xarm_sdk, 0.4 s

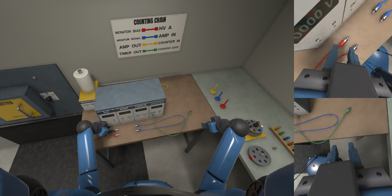R 439 -354 190, 49 14 -86, 26 -97 -1, 28. L 468 241 65, 35 -32 -88, -67 -74 0, 28. Base. Head 0 52. Camera 97 -14 876, 62 1 -79, 0 -100 -1
right.set_servo_cartesian([438.8, -354.0, 189.8, -179.2, -30.9, 14.6])
right.set_gripper_position(255)
left.set_servo_cartesian([468.0, 240.7, 65.3, 179.9, -28.3, -42.0])
left.set_gripper_position(251)
base.move(0.0, 0.0, 0.0)
head.move(-0.1, 52.1)

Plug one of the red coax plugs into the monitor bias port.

right.set_servo_cartesian([438.9, -354.0, 189.8, -179.2, -30.9, 14.6])
left.set_servo_cartesian([483.2, 227.0, 26.7, 180.3, -28.0, -44.7])
left.set_gripper_position(245)
head.move(0.0, 52.2)
